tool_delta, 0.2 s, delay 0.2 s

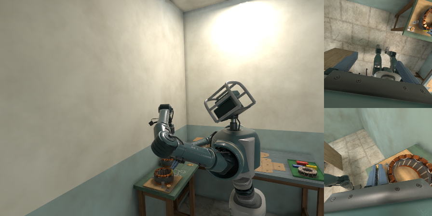R 54 632 1336, -61 57 -55, -68 -3 73, 5. L 11 324 949, 0 100 0, 49 0 87, 110. Base. Camera 791, -1 11 99, 100 5 0

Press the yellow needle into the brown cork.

R505486564500501502495 B500500500
